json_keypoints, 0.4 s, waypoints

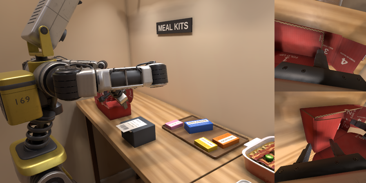R 424 55 941, 51 47 -72, -9 86 50, 60. L 456 277 926, 1 0 -100, 23 97 0, 0. Base. Camera -172 -828 1311, 60 75 -28, 76 -64 -7
{"right": {"points": [363.3, -0.6, 1027.2, 428.0, 20.7, 920.6, 420.9, 90.1, 960.4]}, "left": {"points": [454.3, 277.2, 1046.4, 457.8, 287.1, 926.4, 453.3, 267.7, 926.4]}, "base": [0.0, 0.0, 0.000]}

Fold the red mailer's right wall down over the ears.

{"right": {"points": [355.4, 40.7, 1015.7, 422.4, 27.2, 909.9, 425.1, 101.0, 929.8]}, "left": {"points": [455.4, 277.9, 1035.2, 458.1, 287.8, 915.2, 453.5, 268.0, 915.2]}}
